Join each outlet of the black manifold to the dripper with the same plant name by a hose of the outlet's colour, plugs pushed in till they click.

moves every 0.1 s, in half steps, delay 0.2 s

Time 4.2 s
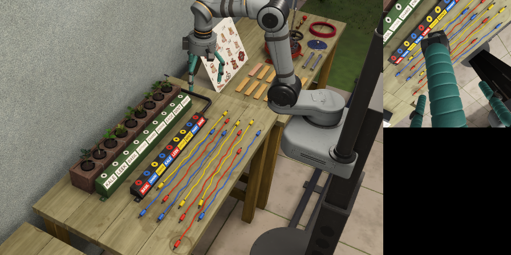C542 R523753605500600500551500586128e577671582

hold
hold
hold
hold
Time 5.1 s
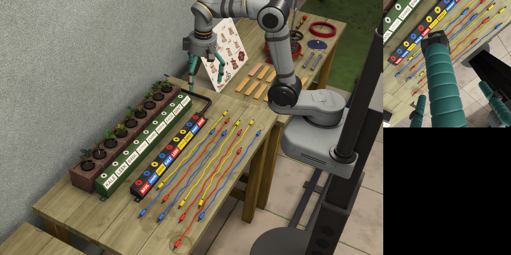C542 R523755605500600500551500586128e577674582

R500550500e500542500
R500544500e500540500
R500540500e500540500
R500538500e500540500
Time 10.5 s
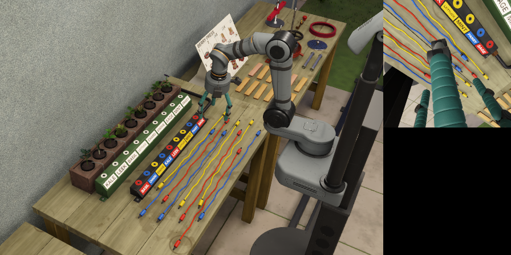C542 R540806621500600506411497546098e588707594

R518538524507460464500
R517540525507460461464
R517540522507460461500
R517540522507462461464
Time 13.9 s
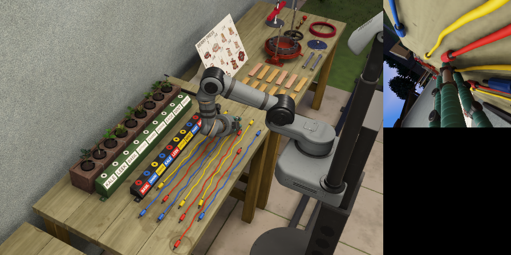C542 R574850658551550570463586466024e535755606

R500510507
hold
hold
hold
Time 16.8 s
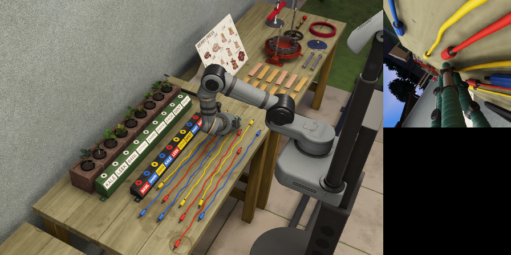C542 R573847659550553568458584465017e538747608

R459456482491518544500
R452458477490520550500
R447462475488522551500
R444466475484522553500
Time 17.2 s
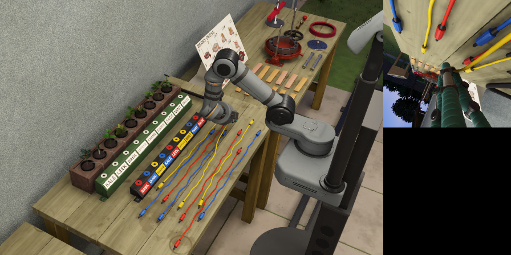C542 R565838656540570560432566468017e553727606

R444468475482522552500
R447468475480522549500
R446468474478520545500
R446470474475518545500
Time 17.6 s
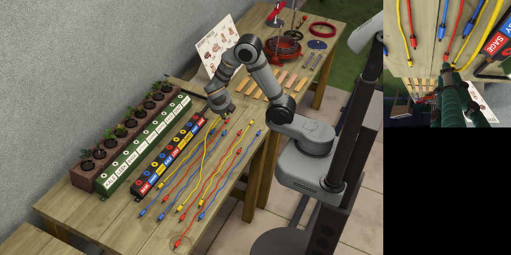C542 R553830650517587546408531476016e571714605

R445474476474520543500
R444478479473520541500
R443484477473520537500
R442490476472520535500
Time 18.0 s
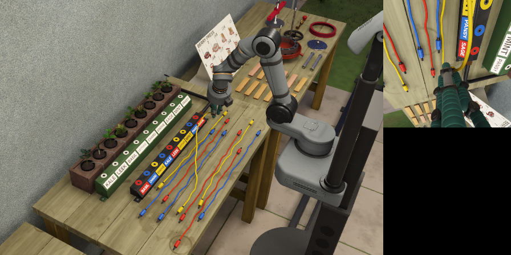C542 R541823644492595529401495489016e584709606

R440496477471520533500
R439502478470522531500
R441508478470522529500
R442514480471522526500
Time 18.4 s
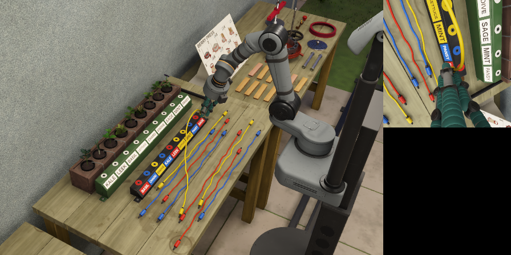C542 R528821640471595512405470508016e587710612

R452518484479518524500
R463524489487512521500
R473528490489510518500
R480530493492506514500
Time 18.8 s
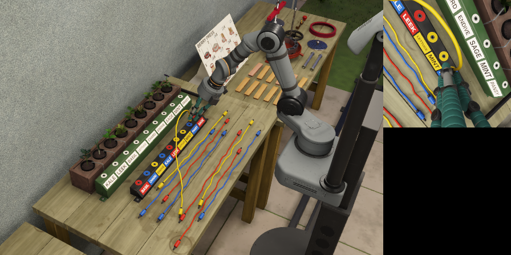C542 R517824636455589503415456529016e587716621

R485530495495502507500
R491526496498500504500
R495520499
hold
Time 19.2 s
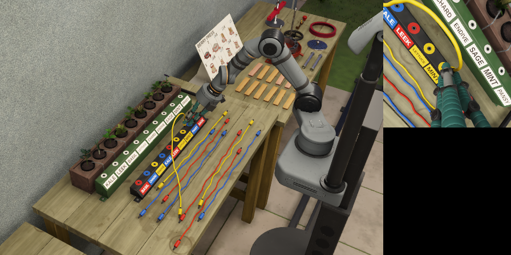C542 R513830636448585501420451534016e589724624

R500502500
hold
hold
hold
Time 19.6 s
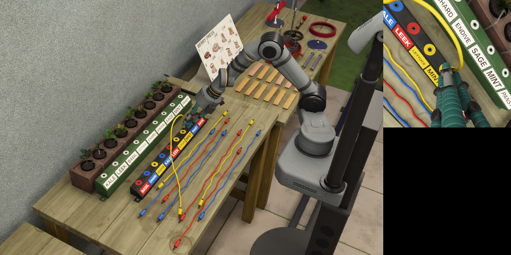C542 R512832636448585501420450534016e589725624

hold
hold
hold
hold
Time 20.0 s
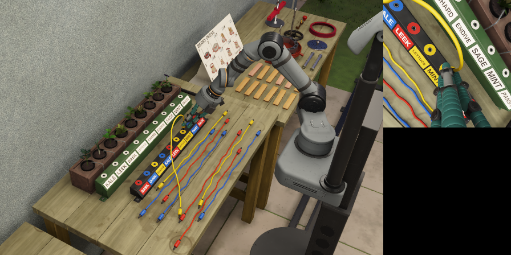C542 R512832636448585501420450534016e589725624

hold
hold
hold
hold
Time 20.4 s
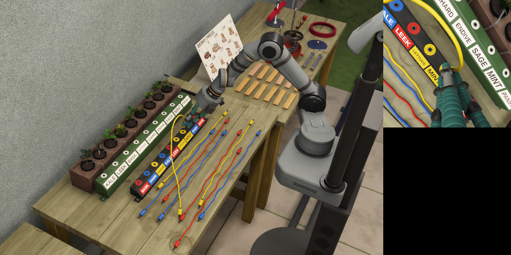C542 R512832636448585501420450534016e589725624

hold
R498508501
R497514502
R497514502502500499500
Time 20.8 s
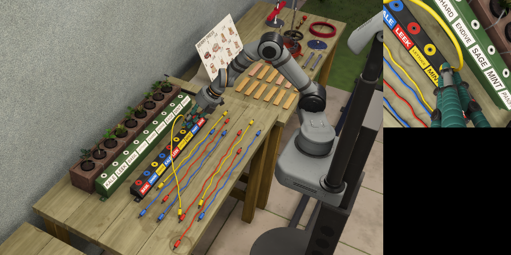C542 R512832636448585501420450534016e588726624

R498512501
R500510500
R500508500
R500508500
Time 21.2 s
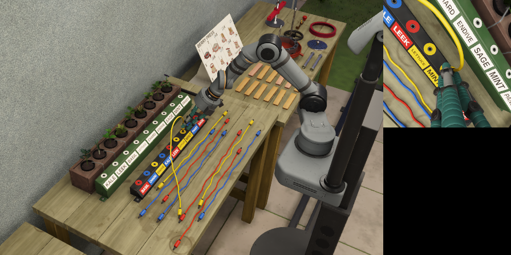C542 R512836636448586502420451534016e587728624

R500508500
hold
hold
hold
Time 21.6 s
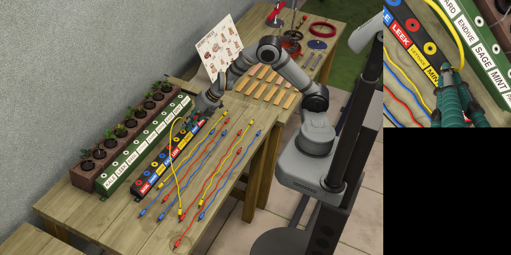C542 R512836636448585502420450534016e588730624

R502518499498500497500
R502532499497500495500
R502540496498500492500
R504542495
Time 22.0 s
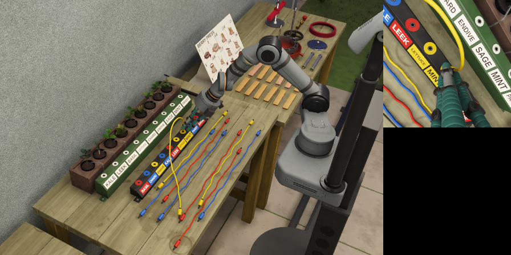C542 R512838636448585502420451534016e587731625

R504542495497500490500
hold
R504540495
hold
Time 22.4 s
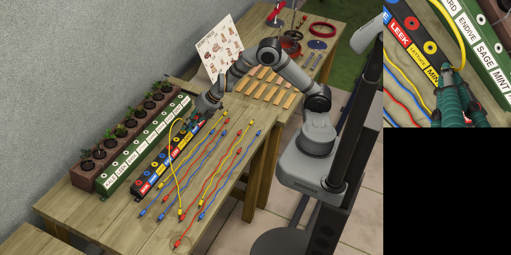C542 R512839636448586502420451534016e586731625

hold
R506536494
R507536492
Re487514501
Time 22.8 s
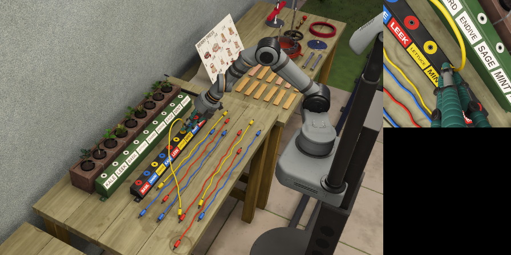C542 R512839636449586502420451535016e586732625

R506538494
hold
hold
hold
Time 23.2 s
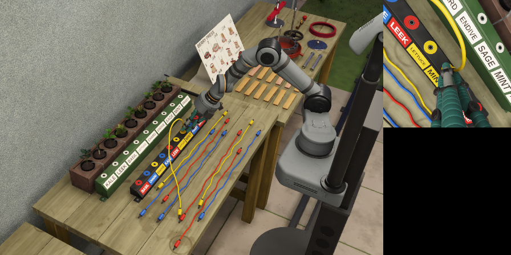C542 R512839636448586502420451534016e587733625

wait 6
R506538494497500490500
hold
hold
hold
hold
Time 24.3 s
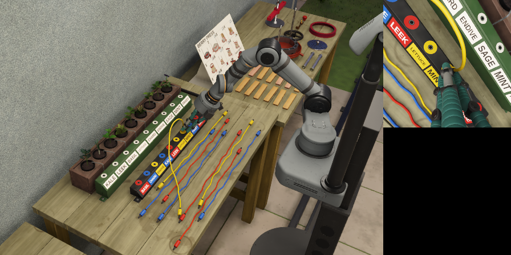C542 R512839636448586503420451534016e587732624

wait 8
R504520495497500495500
R501506497497500499500
R501500497
R501498497498498501512
R501496497
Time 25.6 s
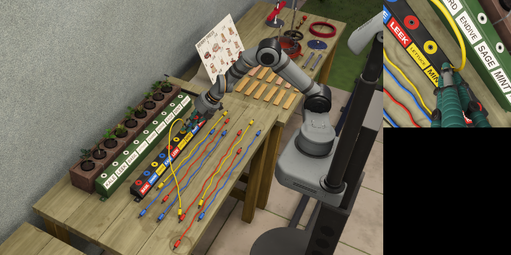C542 R512839636448585503420450534016e588732624

R502496499
hold
hold
R503496501
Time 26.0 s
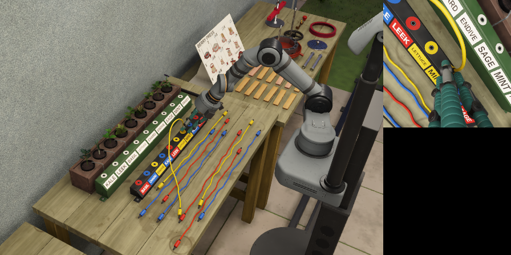C542 R512839636448585502420450534028e589732624

R506488499
R512476497
R520462495499502498500
R527446487495504496500
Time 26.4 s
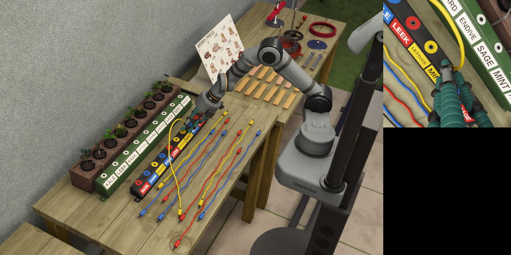C542 R513837636448585502420450534028e591730624

R527436475492506493500
R526436457487508489500
R523442443481512483500e506440459
R515458429475518477500
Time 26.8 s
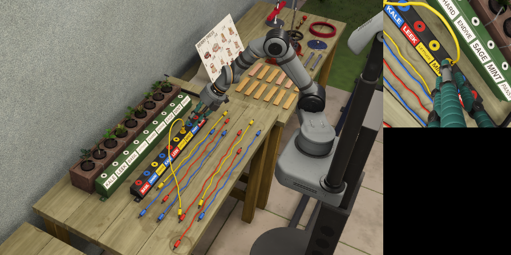C542 R519824632450587499420454539028e594715620

R509474423472522472500
R498494420469524470500
R488508419464526470500
R485518418461526469500
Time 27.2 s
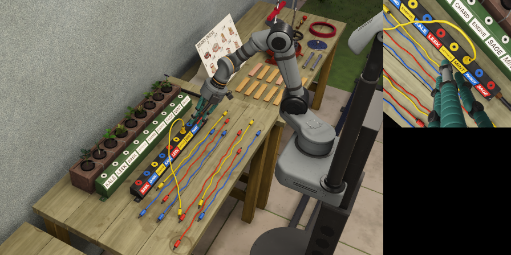C542 R521815616464592488421477557028e590710612

R484524421461526469500
R481526423462528471500
R481526423462528471497
R483524422462526471500
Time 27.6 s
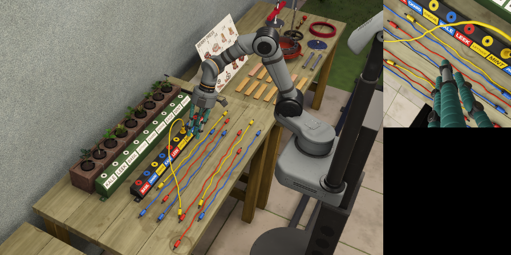C542 R518819598482592466433513573028e575716612

R484524424462526471500
R482526425462526471500
R482528425463526473500
R484530424464526474500
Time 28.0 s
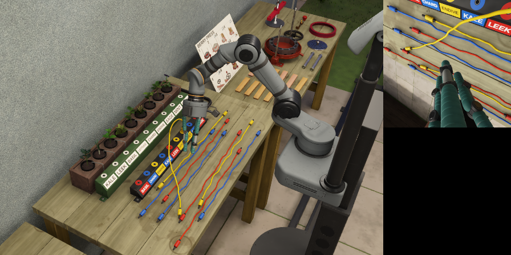C542 R514825581493582444456548576025e560726612

R485532426468524477500
R486536427473520481500
R487538426477518483500
R488540428479516484500
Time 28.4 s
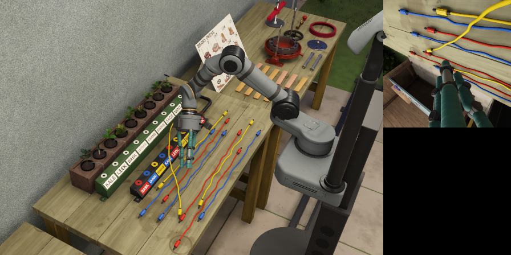C542 R510832565496566425482573566025e548738611

R490538432480514486500
R492534442485512490500
R495528455489508493500
R495518468493506495500
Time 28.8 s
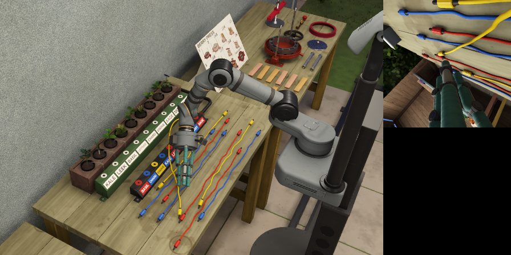C542 R507840549494554416499584554025e539750606

R496512481495506496500
R499506491
hold
hold
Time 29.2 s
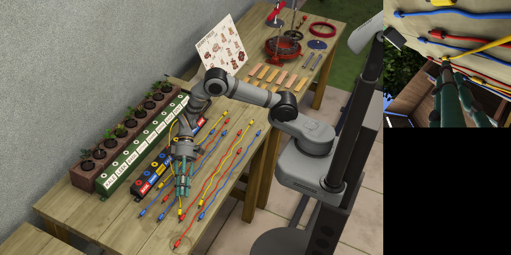C542 R506844543493550414505587550025e537754603

hold
R498502492
R496506481499498498500
R495510468498496497500
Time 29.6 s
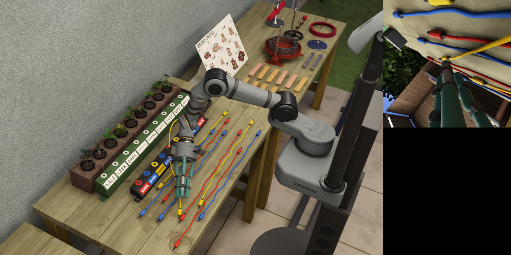C542 R506844542493550414505587550025e537754603

R492512458495498496500
R492514458495498496500
R493516465498498497500
R497518474
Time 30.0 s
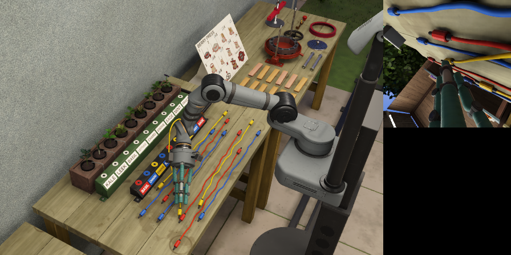C542 R505847534496548412506588547025e534759597

R497518483
R499514491
R499510494500500500481
hold
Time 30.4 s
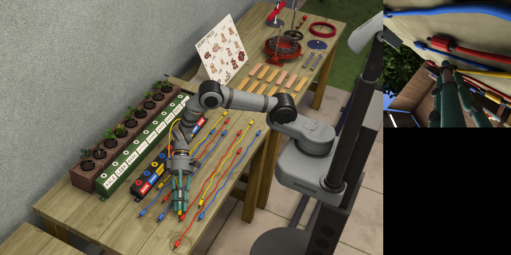C542 R504850530497548412507588547025e532762594

R501508497
hold
hold
hold
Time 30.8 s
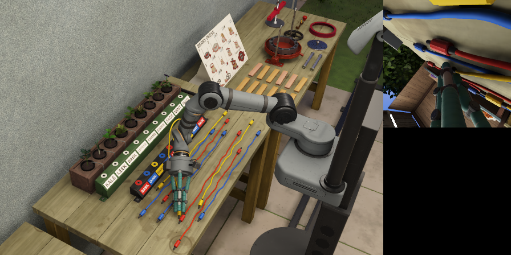C542 R504850530497547412507588547017e532763594

hold
hold
hold
hold
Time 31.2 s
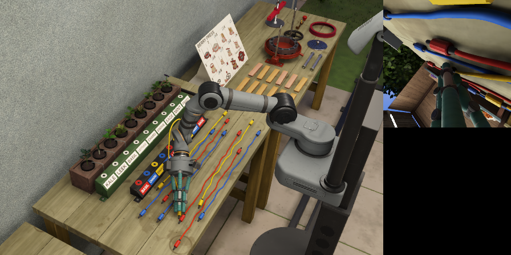C542 R504851530497547412507588547016e532763594

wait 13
R501498497
R502488499
R500472507504498502500
R499460519507496505500
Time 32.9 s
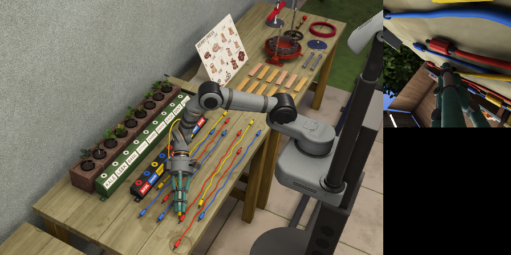C542 R504850529497548412507588547016e532762594

R497450534510494506500
R496442549514490508500
R493438569518486511500
R492436583521484513500
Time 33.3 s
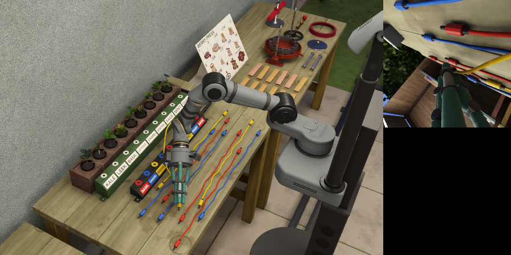C542 R503839537498555416500584555016e537749597

R491436593524484514500
R492438597527484514500
R492438597527484514500
R493438596527484514500
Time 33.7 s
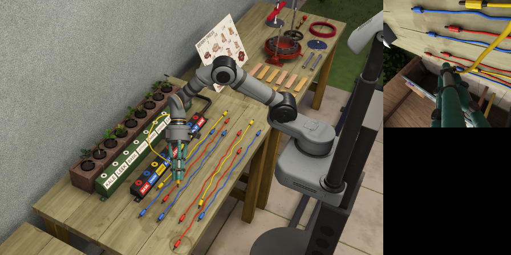C542 R502825556501569427485572568016e546736603

R493440596527484514500
R493440596527482514500
R493444596527482514500
R496450597527484514500
